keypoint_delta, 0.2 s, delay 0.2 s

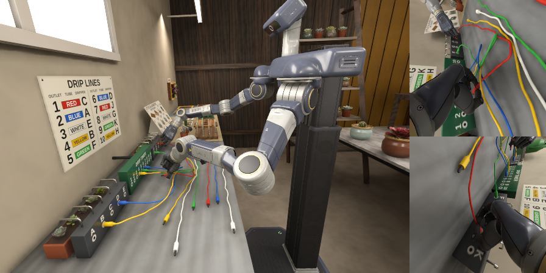R -291 424 1211, -66 74 14, -1 17 -98, 0, tips 19 35 106, 20 53 109, 7 45 62, -10 42 56, -22 42 51. L -189 428 779, -51 85 -8, 16 0 -99, 1, tips 17 -35 105, 18 -57 108, 7 -45 63, -10 -43 56, -22 -41 51. Base. Camera 458, -1 30 95, 100 4 0

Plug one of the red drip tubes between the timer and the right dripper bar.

R498500500499499505499501496t500511495i501487492m500499501r500500500l500500500 L489488550486489491489492483t503480488i504519486m500500500r500500500l500500500 B500500500
